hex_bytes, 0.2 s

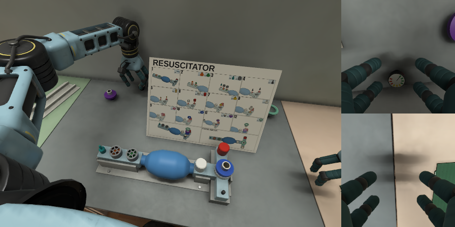R 434 453 148, 0 100 0, 98 0 -19, 54, tips 19 -35 131, 19 35 131, -19 34 131, -19 -35 131. L -148 462 554, 0 100 -1, -95 0 32, 43, tips 19 29 131, 19 -29 131, -19 -30 131, -19 29 131. Base. Camera 528, 0 77 64, 100 0 0

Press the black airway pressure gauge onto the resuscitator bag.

8008008008008008008368008008008008008008008008008008008007B77D583E8098006E59ED800800800800800800800800800800800800800800800
